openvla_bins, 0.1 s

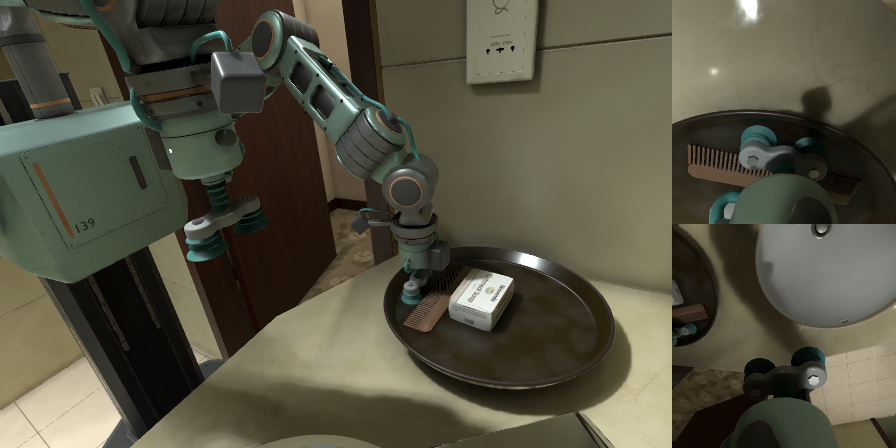R -88 11 314, 15 89 43, -57 43 -70, 40. L 135 111 603, 16 89 43, 61 -43 67, 0. Camera 403, -15 -89 -43

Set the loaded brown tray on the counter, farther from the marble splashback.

128 128 128 128 128 128 255 113 127 135 128 128 128 0
